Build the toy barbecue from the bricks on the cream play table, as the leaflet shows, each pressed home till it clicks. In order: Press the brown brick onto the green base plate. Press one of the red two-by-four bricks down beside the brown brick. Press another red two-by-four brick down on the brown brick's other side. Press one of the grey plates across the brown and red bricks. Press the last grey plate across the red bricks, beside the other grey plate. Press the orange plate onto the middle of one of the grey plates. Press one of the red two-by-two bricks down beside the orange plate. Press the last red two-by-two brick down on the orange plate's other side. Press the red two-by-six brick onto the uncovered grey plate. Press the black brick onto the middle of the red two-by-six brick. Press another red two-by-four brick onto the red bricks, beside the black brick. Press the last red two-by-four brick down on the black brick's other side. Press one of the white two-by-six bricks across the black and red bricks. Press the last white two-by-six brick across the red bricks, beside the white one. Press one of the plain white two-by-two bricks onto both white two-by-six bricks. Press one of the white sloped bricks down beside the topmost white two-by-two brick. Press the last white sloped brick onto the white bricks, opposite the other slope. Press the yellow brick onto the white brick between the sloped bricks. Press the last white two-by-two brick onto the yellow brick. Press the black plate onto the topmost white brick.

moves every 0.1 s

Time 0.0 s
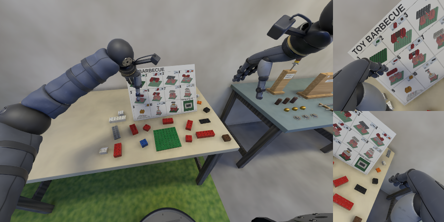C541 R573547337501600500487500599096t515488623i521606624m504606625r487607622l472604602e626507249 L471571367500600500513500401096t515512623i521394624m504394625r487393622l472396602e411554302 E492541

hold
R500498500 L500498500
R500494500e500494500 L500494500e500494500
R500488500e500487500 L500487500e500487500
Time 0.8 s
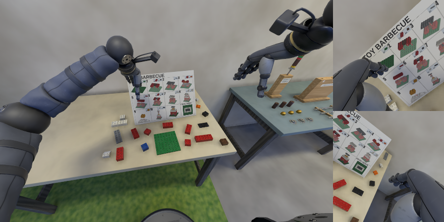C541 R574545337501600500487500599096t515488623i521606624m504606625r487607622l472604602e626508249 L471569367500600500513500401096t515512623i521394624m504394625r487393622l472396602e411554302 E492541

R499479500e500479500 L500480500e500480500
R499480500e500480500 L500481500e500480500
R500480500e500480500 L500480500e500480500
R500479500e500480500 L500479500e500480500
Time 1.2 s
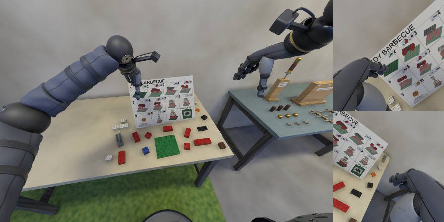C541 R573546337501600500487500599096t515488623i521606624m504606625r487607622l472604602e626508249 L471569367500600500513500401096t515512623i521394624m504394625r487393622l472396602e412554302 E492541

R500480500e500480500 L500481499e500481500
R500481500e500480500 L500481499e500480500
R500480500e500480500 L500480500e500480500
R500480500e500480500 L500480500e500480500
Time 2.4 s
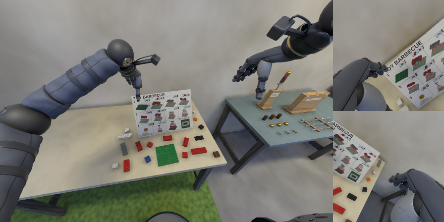C541 R573548337501600500487500599096t515488623i521606624m504606625r487607622l472604602e626507249 L471571367500600500513500401096t515512623i521394624m504394625r487393622l472396602e411554302 E492541

R500500500 L500500500
hold
hold
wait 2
Ri501500500r500494501l500499500
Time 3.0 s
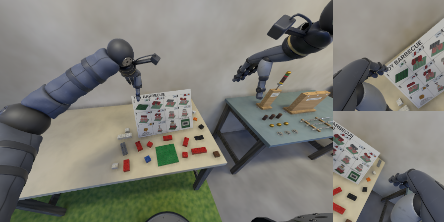C541 R573547337501600500487500599096t515488623i521606624m504606625r487607622l472604602e626507249 L471571367500600500513500401096t515512623i521394624m504394625r487393622l472396602e411554302 E492541

Ri502500500m501500500r500467498l502482507
Rm502500500r502439474l505451500
Rm502500500r502446453l507438474
Ri501500500r504471452l505458454
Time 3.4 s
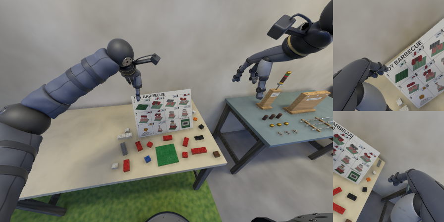C541 R573547337501600500487500599096t515488623i523606624m506606625r489546596l475553601e626507249 L471571367500600500513500401096t515512623i521394624m504394625r487393622l472396602e411554302 E492541

Rr502493474l503487461
Rr500499492l501500483
Rr500500495l501500494
R500504500t500507501i500489501m500492500
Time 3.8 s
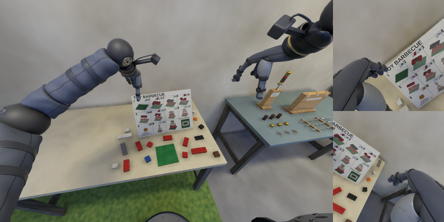C541 R573547337501600500487500599096t515488623i524605624m506606625r490540569l479539562e626507249 L471571367500600500513500401096t515512623i521394624m504394625r487393622l472396602e411554302 E492541

R501515500t500512501i500485501m500488500
R503529500t500512501i500487500m500488500l500500499
R504544500t500512500i500489500m500488500
R505555500t500513500i500489500m500488500
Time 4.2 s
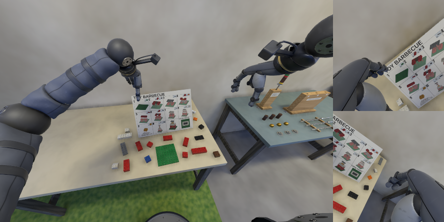C541 R575560337501600500487500599073t515502624i524588625m506592625r490540567l479539560e629512250 L471571367500600500513500401096t515512623i521394624m504394625r487393622l472396602e411554302 E492541

R505558500t500512500i500495500m500488500
R505558500t500505500i500495500m500495500
R505558500t500504500i500498500m500496500
R505558500500499500500t500504500i500496500r500501499l500500499
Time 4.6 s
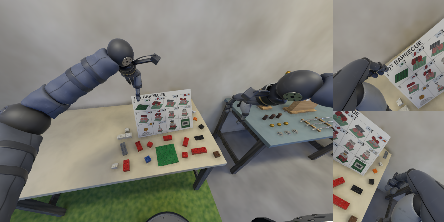C541 R577586337500600500487500599054t515512624i524580625m506582625r490540567l479539560e634522254 L471571367500600500513500401096t515512623i521394624m504394625r487393622l472396602e411554302 E492541

R505558500t500501500i500499500l500500499
R506558500t500503500i500498500m500497500
R506558500t500499500i500501500m501500500l500500501
R505558500501500500500
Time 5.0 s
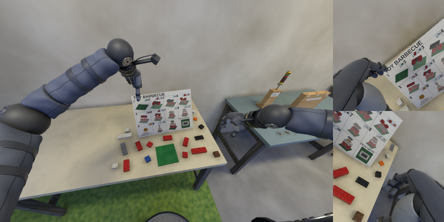C541 R579611337500600499486501599049t515515624i524579625m506579625r490540566l479539559e638538259 L471571367500600500513500401096t515512623i521394624m504394625r487393622l472396602e411554302 E492541

R505558500t500499500m500501500
R506557501e503580488
R506557501e496570487
R504553500501499500500e492554488
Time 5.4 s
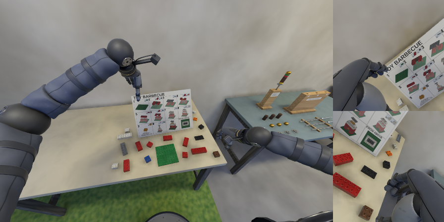C541 R582637337500600500486500599051t515514624i524580625m506580625r490540566l479539560e639570256 L471571367500600500513500401096t515512623i521394624m504394625r487393622l472396602e411554302 E492541

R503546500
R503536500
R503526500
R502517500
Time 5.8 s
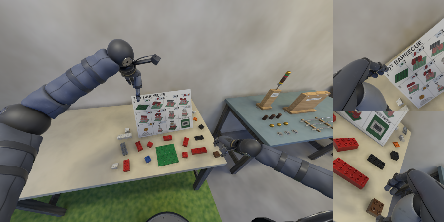C541 R583654337500600500485500599051t515514624i524580625m506580625r490540566l479539560e636584252 L471571367500600500513500401096t515512623i521394624m504394625r487393622l472396602e411554302 E492541

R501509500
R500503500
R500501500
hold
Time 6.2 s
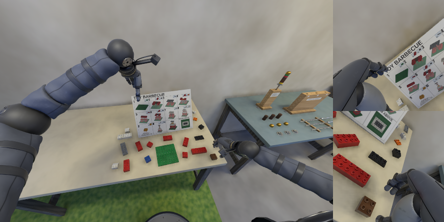C541 R584657337500600500485500599051t515514624i524580625m506580625r490540566l479539560e635586252 L471571367500600500513500401096t515512623i521394624m504394625r487393622l472396602e411554302 E492541

hold
hold
R498499498500493500500
R495500496500486500500
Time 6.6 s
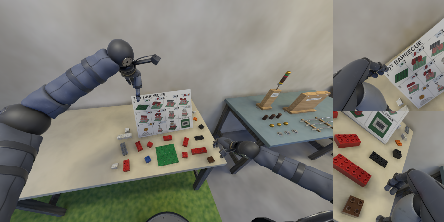C541 R583657337500600500481500598051t515514624i524580625m506580625r490540566l479539560e636584252 L471571367500600500513500401096t515512623i521394624m504394625r487393622l472396602e411554302 E492541

R493500495500477500500
R492500494500469500500
R493499495500469500500
R494499496500471500500
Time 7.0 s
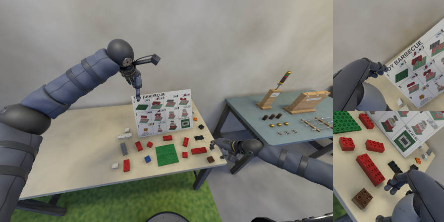C541 R580657334500600500444500583051t515514624i524580625m506580625r490540566l479539560e638576257 L471571367500600500513500401096t515512623i521394624m504394625r487393622l472396602e411554302 E492541

R495499496500471500500
R495500496500469500500
R493500496500468501500
R492499495500466501500
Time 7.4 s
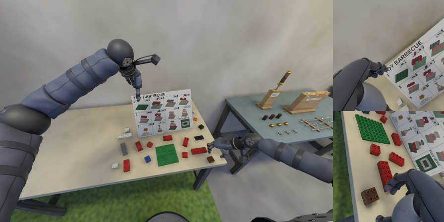C541 R578657333500600500413501549051t515514624i524580625m506580625r490540566l479539560e636579261 L471571367500600500513500401096t515512623i521394624m504394625r487393622l472396602e411554302 E492541

R492499495500465500500
R493500495500465500500
R493500494500468500500
R493500495500472500500
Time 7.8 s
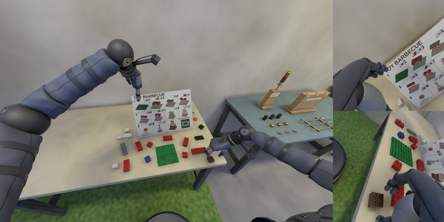C541 R574657330500600500400500499051t515514624i524580625m506580625r490540566l479539560e631587266 L471571367500600500513500401096t515512623i521394624m504394625r487393622l472396602e411554302 E492541

R494500496500477500500
R495500496500483500500
R497500497500489500500
R498500498500494499500
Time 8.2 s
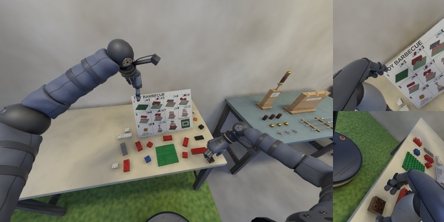C541 R572657329500600500404500472051t515514624i524580625m506580625r490540566l479539560e628591271 L471571367500600500513500401096t515512623i521394624m504394625r487393622l472396602e411554302 E492541

hold
R499499500500499500500
hold
R500500500
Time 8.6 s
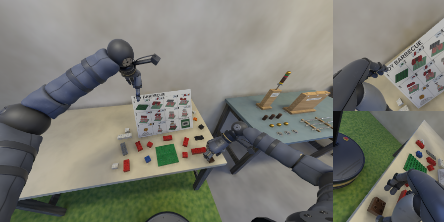C541 R572657329500600500405500470051t515514624i524580625m506580625r490540566l479539560e627592271 L471571367500600500513500401096t515512623i521394624m504394625r487393622l472396602e411554302 E492541

hold
R500503500t500505500i500495500m500495500
R500509500
R500514499500501500500t500505500i500495500m500495500
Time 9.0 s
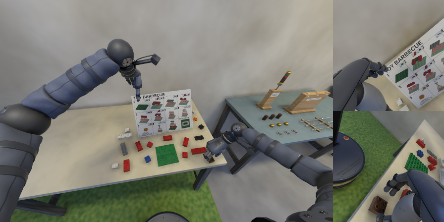C541 R572660329500600500405500470042t515518624i524575625m506575625r490540566l479539560e627593271 L471571367500600500513500401096t515512623i521394624m504394625r487393622l472396602e411554302 E492541

R500516499t500504500i500495500m500495500
R500513500t500504500i500495500m500495500
R500508500t500504500i500495500m500495500
R500504500t500504500i500495500m500495500
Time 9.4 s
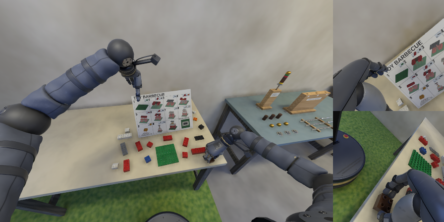C541 R572664328500600500404500471032t515522624i524569625m506569625r490540566l479539560e626595271 L471571367500600500513500401096t515512623i521394624m504394625r487393622l472396602e411554302 E492541

R500502500t500504500i500495500m500495500
Rt500505500i500495500m500495500
Rt500505499i500498499m500498499l500500499
Rt501516496i499493498m500493497r500500498l500500498
R500495500t502527491i498488496m499488495r500500497l501500497
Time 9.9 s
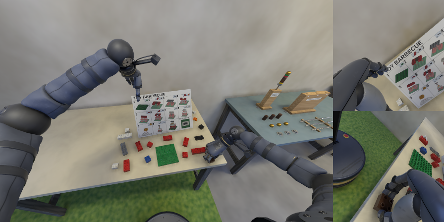C541 R572665329500600500404500471027t515525624i524567625m506567625r490540565l478539559e625595271 L471571367500600500513500401096t515512623i521394624m504394625r487393622l472396602e411554302 E492541

R500484499t503530489i498486495m499486494r500500497
R495471501i498484495m499485494r500500497l501501497
R484460503r500500497
R470460506499501500500r500500497l500500498
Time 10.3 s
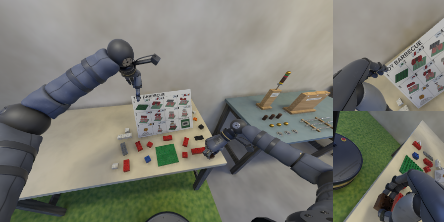C541 R567651330500600500404500471026t516526624i523567625m506567625r490540561l479540555e627592272 L471571367500600500513500401096t515512623i521394624m504394625r487393622l472396602e411554302 E492541

R456471509499502500500r500500497l500500498
R445484511500502500500e477515527
R441493512500502500500m500485494r500501497l500501498e471518529
R441500512500503501500e466520528
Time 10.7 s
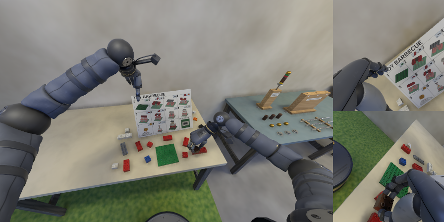C541 R543644334501600499403500474026t516526624i523567625m506567625r490541558l479540553e618597283 L471571367500600500513500401096t515512623i521394624m504394625r487393622l472396602e411554302 E492541

R441505512500503501500
R442508511500503500500t502529490r499501499l500501499
R443511511501503500500
R447514510
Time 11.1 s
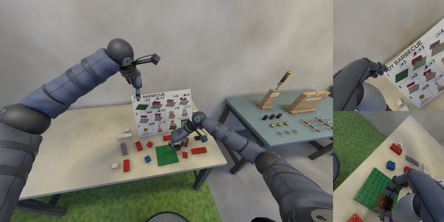C541 R518649340500600499402500478026t515526624i523567625m506567625r490542556l478541552e600605294 L471571367500600500513500401096t515512623i521394624m504394625r487393622l472396602e411554302 E492541

R455515509501502501500r500501499
R466515507
R478514504
R488512502
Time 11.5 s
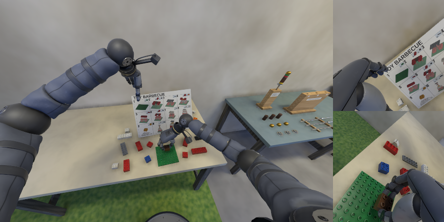C541 R505655342500600500402500480026t515526624i523567625m506567625r490542556l478542551e587609299 L471571367500600500513500401096t515512623i521394624m504394625r487393622l472396602e411554302 E492541

R495508501
R498504500500500500500
hold
hold
hold
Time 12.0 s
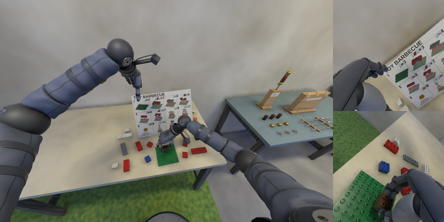C541 R504657343500600500402500480026t515526624i523567625m506567625r490543556l478542551e585610299 L471571367500600500513500401096t515512623i521394624m504394625r487393622l472396602e411554302 E492541

R501506499
R502512498501500500500
R502511498
R501507500
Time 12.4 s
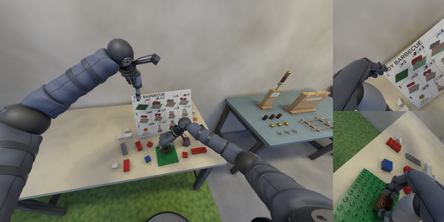C541 R504660342500600500402500480026t515526624i523567625m506567625r490543556l478542551e585611298 L471571367500600500513500401096t515512623i521394624m504394625r487393622l472396602e411554302 E492541

R500505500
R500505500
R500506500
R501507499
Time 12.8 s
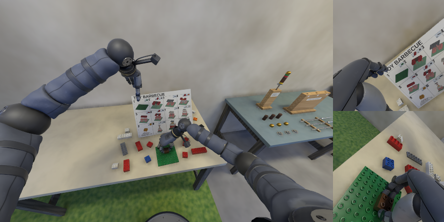C541 R504662342500600501402500480025t515526624i523566625m506566625r490543556l478542551e585612297 L471571367500600500513500401096t515512623i521394624m504394625r487393622l472396602e411554302 E492541

R501509499
R501511499
R502512499
R502513499
hold
R502513499
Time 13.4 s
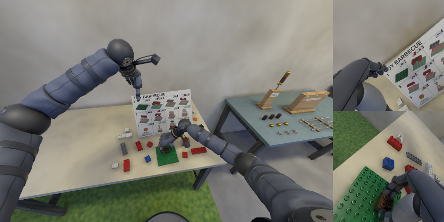C541 R504663343499600501402499480025t515525624i523566625m506566624r490543556l478542551e585612298 L471571367500600500513500401096t515512623i521394624m504394625r487393622l472396602e411554303 E492541

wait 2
R502511500
R501508500
R501504500
R501501500
R500501500
